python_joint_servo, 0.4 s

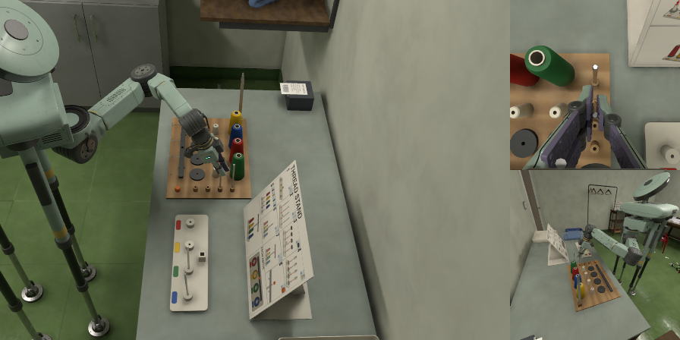R joints -39 93 73 124 99 91 117, 674 -184 921, 38 -15 -91, -35 -94 0, 5. Torso joints 615. Base. Camera 230 -1210 2187, 33 58 -74, 91 -41 8
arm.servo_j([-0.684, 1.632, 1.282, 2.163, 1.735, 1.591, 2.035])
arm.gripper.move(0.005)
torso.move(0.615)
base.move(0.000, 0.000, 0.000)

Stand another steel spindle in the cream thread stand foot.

arm.servo_j([-0.682, 1.643, 1.265, 2.157, 1.718, 1.598, 2.039])
arm.gripper.move(0.000)
